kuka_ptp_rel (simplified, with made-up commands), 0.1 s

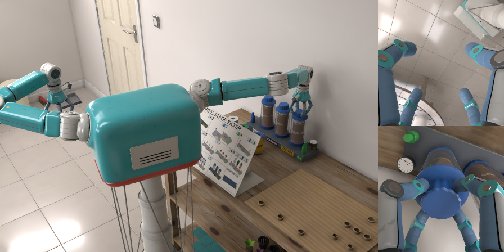R joints 109 135 -132 65 -76 77 140, 69 -812 224, 0 0 -100, 97 -25 0, 45, tips 0 -29 123, 29 0 122, 0 30 123, -30 0 123. L joints 76 79 -53 125 -73 98 -31, 355 294 347, 0 0 -100, -9 -100 0, 80, tips 0 46 123, 47 0 123, 0 -47 123, -46 0 123. Torso joints 582. Base. Camera -1408 338 1259, 80 -30 -52, -38 -92 -5

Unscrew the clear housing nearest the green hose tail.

R: PTP_REL {A1 0.86, A2 0.37, A3 0.14, A4 -0.13, A5 -0.80, A6 0.61, A7 -10.35}
R: GRIP(28.3)
R: SET_thumb({thumb_x 0.0, thumb_y 12.0, thumb_z -4.8})
R: SET_index({index_x -16.0, index_y 0.0, index_z -7.0})
R: SET_middle({middle_x 0.0, middle_y -18.1, middle_z -7.8})
R: SET_ring({ring_x 18.3, ring_y 0.0, ring_z -6.8})
L: PTP_REL {A1 0.15, A2 -0.02, A3 0.06, A4 -0.05, A5 0.14, A6 0.13, A7 0.04}
SET_torso({t1 -1.1})
